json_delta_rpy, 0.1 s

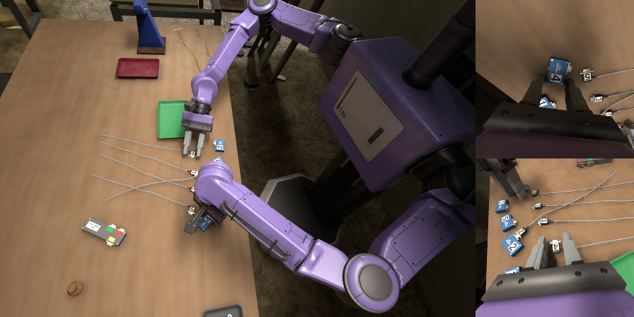R 559 -143 19, 36 73 -57, 90 -44 0, 32. L 552 77 13, 1 0 -100, 51 -86 0, 44. Camera 625 302 705, -25 -48 -84, -95 30 11

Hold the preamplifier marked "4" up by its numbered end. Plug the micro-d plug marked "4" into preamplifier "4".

{"right": {"position": {"x": 0.2, "y": 0.1, "z": -0.3}, "grip": 0.00}, "left": {"position": {"x": 0.1, "y": -0.1, "z": -0.3}, "grip": 0.04}}
